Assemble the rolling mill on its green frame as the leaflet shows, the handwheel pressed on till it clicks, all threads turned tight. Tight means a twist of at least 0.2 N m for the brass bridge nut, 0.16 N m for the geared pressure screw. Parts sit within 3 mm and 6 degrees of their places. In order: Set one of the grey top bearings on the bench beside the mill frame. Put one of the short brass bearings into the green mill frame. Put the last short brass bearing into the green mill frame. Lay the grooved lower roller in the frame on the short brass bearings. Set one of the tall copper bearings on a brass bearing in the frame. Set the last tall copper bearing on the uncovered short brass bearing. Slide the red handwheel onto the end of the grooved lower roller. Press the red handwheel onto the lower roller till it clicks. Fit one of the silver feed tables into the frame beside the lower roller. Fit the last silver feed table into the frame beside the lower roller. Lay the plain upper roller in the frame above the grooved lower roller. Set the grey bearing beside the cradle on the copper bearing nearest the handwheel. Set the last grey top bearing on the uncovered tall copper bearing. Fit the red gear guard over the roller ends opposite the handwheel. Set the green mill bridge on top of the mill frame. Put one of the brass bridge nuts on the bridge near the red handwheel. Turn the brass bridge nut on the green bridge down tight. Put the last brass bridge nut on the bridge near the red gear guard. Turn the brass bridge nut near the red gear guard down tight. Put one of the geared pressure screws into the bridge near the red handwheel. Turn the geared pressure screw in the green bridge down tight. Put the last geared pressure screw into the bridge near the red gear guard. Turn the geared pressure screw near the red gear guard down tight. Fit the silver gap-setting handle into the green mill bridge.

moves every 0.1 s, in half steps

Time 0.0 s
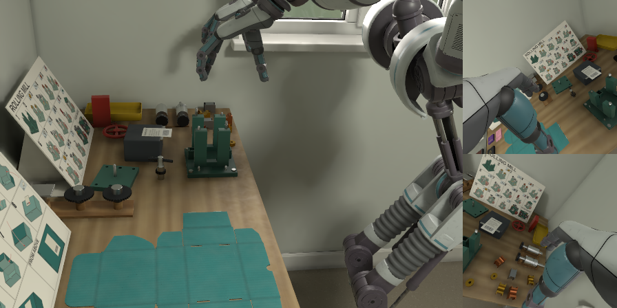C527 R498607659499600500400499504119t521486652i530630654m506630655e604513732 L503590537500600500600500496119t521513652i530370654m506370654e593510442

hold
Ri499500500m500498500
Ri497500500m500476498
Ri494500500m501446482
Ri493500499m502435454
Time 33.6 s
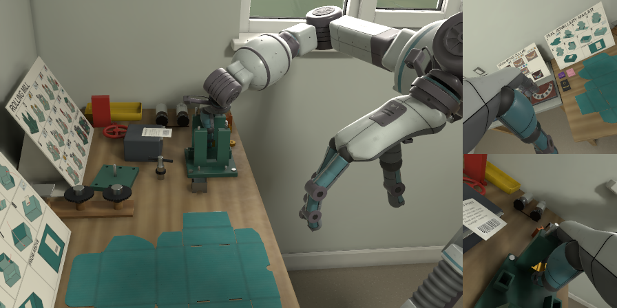C527 R485670607499600502486498599022t521537653i534579654m509579654e575587650 L546590400500600499594500534119t521513652i530370654m506370654e666510346

Rt504519495m499491497
hold
R499500498t503514496i499493498m499493497
Rt501505499i500498499m500498499
R497498500t500499500i500501500m501500500
Rm501500500
Rt500499500m500501500
R500498500i500501500
Rt500497500i500503500m500503500
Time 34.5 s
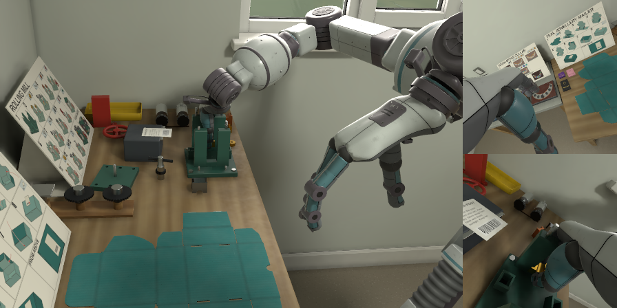C527 R485670607499600502485498599026t521535653i534581654m510581655e575587650 L546590400500600499594500534119t521513652i530370654m506370654e666510346

Rt500494500i500506500m500506500
Rt501496500i500504500m500504500
hold
hold
R500498500
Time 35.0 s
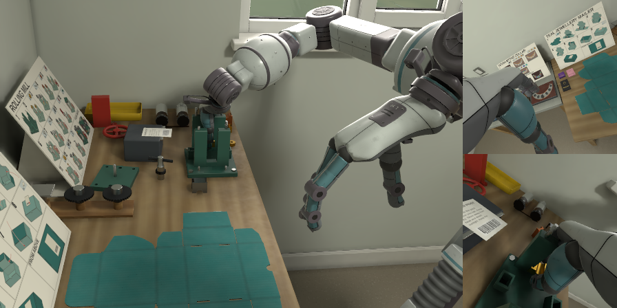C527 R485670607499600502485498599035t521530653i534586654m510586655e575587650 L546590400500600500594500534119t521513652i530370654m506370654e666510346

hold
hold
hold
R500484500
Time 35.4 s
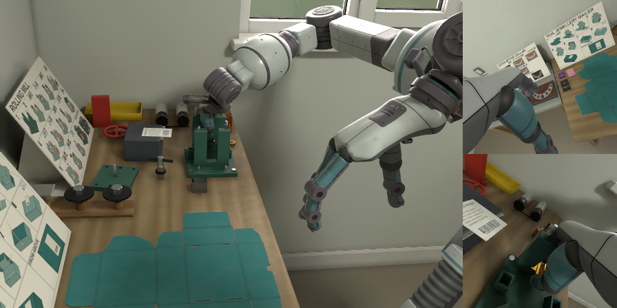C527 R485669607499600502485498599035t521530653i534586654m510586655e575587650 L546590400500600500594500534119t521513652i530370654m506370654e666510346

R500468500
R500454500
R502446499
R500434500
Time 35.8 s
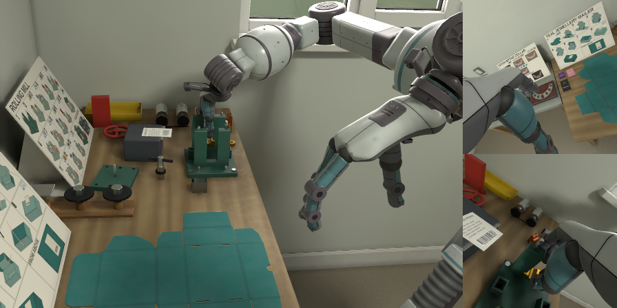C527 R485658607498600502486498599035t521530653i534586654m510586655e576583651 L546590400500600500594500534119t521513652i530370654m506370654e666510347

R498424501
R500418500
R500418500
R499424498
